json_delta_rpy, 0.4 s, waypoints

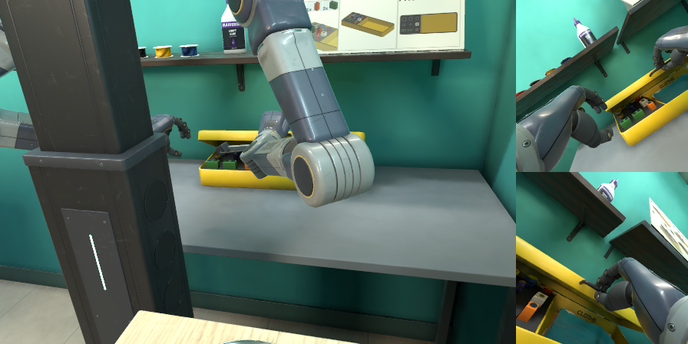R 409 -135 169, 83 3 -55, 55 1 83, 0, tips 15 38 124, 23 53 125, 6 54 125, -10 43 56, -22 42 51. L 298 94 172, 66 -16 -73, -73 9 -68, 39, tips 15 -20 124, 24 -74 126, 6 -74 125, -10 -40 66, -21 -39 59. Base. Camera -551 -370 480, 88 27 -39, 26 -96 -6

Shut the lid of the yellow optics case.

{"right": {"position": {"x": -12.2, "y": -0.1, "z": -18.9}, "rotation": {"roll": -0.1, "pitch": -0.3, "yaw": 0.0}, "thumb": {"thumb_x": 2.2, "thumb_y": 18.6, "thumb_z": -7.1}, "index": {"index_x": -1.9, "index_y": -8.5, "index_z": -3.3}, "middle": {"middle_x": -0.7, "middle_y": -8.9, "middle_z": -4.8}, "ring": {"ring_x": -0.3, "ring_y": 0.5, "ring_z": 0.3}, "little": {"little_x": 0.4, "little_y": 0.0, "little_z": -0.1}}, "left": {"position": {"x": -0.8, "y": 0.3, "z": 0.2}, "rotation": {"roll": 0.0, "pitch": 0.3, "yaw": 0.2}, "thumb": {"thumb_x": -0.1, "thumb_y": 0.2, "thumb_z": 0.0}, "index": {"index_x": 0.0, "index_y": 0.3, "index_z": 0.0}, "middle": {"middle_x": 0.0, "middle_y": 0.4, "middle_z": -0.1}, "ring": {"ring_x": -0.1, "ring_y": -0.1, "ring_z": -0.9}, "little": {"little_x": 0.2, "little_y": 0.0, "little_z": 0.1}}, "base": {"forward": 0.0, "left": 0.1, "turn_left": 0.0}}
